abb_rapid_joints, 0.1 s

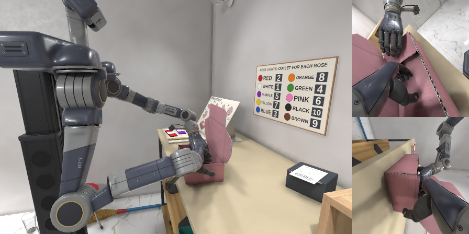R joints 97 15 -95 104 70 -61 -118, 479 -122 60, 78 18 -60, -10 98 16, 42, tips 15 19 124, 21 79 126, 4 74 125, -12 75 122, -28 77 109. L joints 34 64 -95 81 89 -51 -49, 477 20 18, 9 -1 -100, -4 100 -1, 47, tips 15 -16 124, 21 -79 126, 4 -78 125, -13 -78 121, -27 -80 109. Torso joints 566. Base. Camera 229 -733 414, 19 96 -21, 98 -20 -2
T_ROB_R: MoveAbsJ [97.0,14.7,-95.3,103.8,70.1,-60.7,-118.4], vmax, fine, tool0;
T_ROB_R: g_MoveTo 42.1;
T_ROB_R: Set_thumb [15.1,19.5,124.3];
T_ROB_R: Set_index [21.1,79.2,125.8];
T_ROB_R: Set_middle [4.3,73.9,125.2];
T_ROB_R: Set_ring [-12.2,74.8,121.6];
T_ROB_R: Set_little [-27.8,76.6,109.4];
T_ROB_L: MoveAbsJ [33.7,64.2,-94.8,81.4,88.8,-50.5,-48.7], vmax, fine, tool0;
T_ROB_L: g_MoveTo 46.9;
T_ROB_L: Set_thumb [14.8,-16.3,124.2];
T_ROB_L: Set_index [20.7,-78.9,125.7];
T_ROB_L: Set_middle [3.8,-77.6,125.2];
T_ROB_L: Set_ring [-12.5,-77.9,121.3];
T_ROB_L: Set_little [-27.5,-80.1,109.2];
Set_torso [565.7];
Set_base [0.0,0.0,0.0];

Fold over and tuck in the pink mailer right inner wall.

T_ROB_R: MoveAbsJ [92.8,15.3,-91.4,102.8,70.2,-61.0,-117.3], vmax, fine, tool0;
T_ROB_R: g_MoveTo 38.0;
T_ROB_R: Set_thumb [15.0,19.6,124.3];
T_ROB_R: Set_index [21.1,76.2,124.8];
T_ROB_R: Set_middle [4.3,72.9,125.2];
T_ROB_R: Set_ring [-12.1,70.8,121.6];
T_ROB_R: Set_little [-27.8,72.6,109.4];
T_ROB_L: MoveAbsJ [33.2,63.6,-95.8,80.0,87.8,-50.4,-49.0], vmax, fine, tool0;
T_ROB_L: g_MoveTo 32.3;
T_ROB_L: Set_thumb [17.8,-21.2,123.5];
T_ROB_L: Set_index [20.8,-69.3,125.5];
T_ROB_L: Set_middle [3.8,-77.8,125.2];
T_ROB_L: Set_little [-27.7,-80.1,109.5];
Set_torso [564.6];
Set_base [0.0,-0.3,0.0];
